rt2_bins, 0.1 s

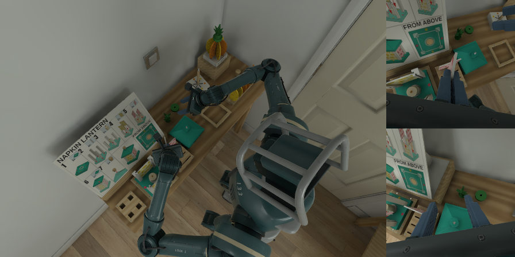R 480 -212 256, 65 18 -74, 27 -96 0, 50. L 443 -6 280, 37 -45 -82, -75 -66 2, 3. Base. Camera 205 239 1247, 17 -35 -92, -90 -44 1

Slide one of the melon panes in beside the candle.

0 128 128 128 128 128 128 138 131 134 130 128 128 142 255 128 128 128
